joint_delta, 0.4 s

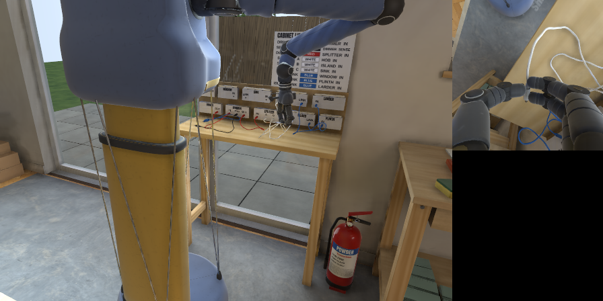R joints 88 67 -118 132 -71 -26 123, 480 -406 954, 6 -10 -99, 87 50 0, 2, tips 0 -14 159, 15 8 160, -15 12 160. Torso joints 892. Camera -963 -661 1377, 86 34 -37, 38 -93 1

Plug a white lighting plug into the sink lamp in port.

R522385514523472518467498t500511493i500492495m500490495 T499
